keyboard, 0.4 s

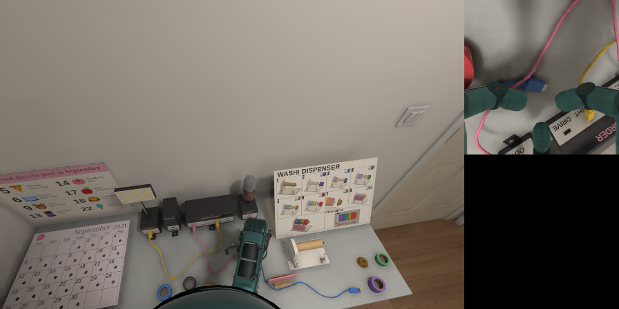R 24 871 323, -40 85 34, -65 -53 55, 33, tips 0 -25 137, 21 12 137, -21 12 136. Base. Camera 913, 0 74 68, 100 0 0

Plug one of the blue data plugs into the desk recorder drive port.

> x8 thumb 0 12 8
